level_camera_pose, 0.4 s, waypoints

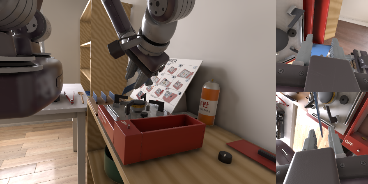R -5 64 447, -24 72 65, 69 60 -40, 27. L 47 67 541, 43 64 -63, 22 -75 -62, 39. Base. Camera 262, 2 22 98, 100 -7 0
R499516362476572565569560460027 L512517385543564437522425438039 B500500500

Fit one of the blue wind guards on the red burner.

R496523370478574563567558455027 L512517385543564437522424438035
